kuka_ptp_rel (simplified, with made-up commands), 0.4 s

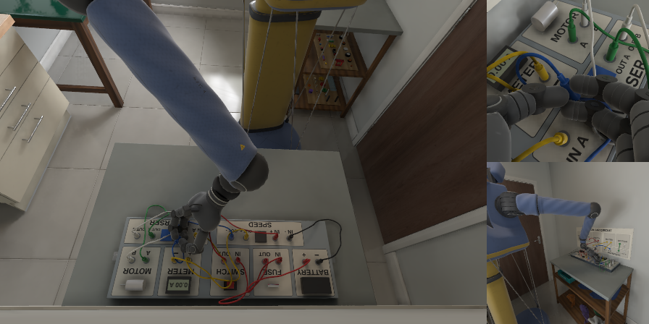R joints 84 44 -127 91 -71 -48 -46, 771 -573 59, 31 -65 -70, -94 -30 -15, 0, tips 0 -10 159, 15 11 161, -15 3 158. Torso joints 882. Base. Camera 961 -482 793, -49 17 -86, 21 97 8

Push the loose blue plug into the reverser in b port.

PTP_REL {A1 -0.51, A2 -0.28, A3 -0.01, A4 -0.71, A5 0.67, A6 -0.03, A7 -0.42}
GRIP(0.1)
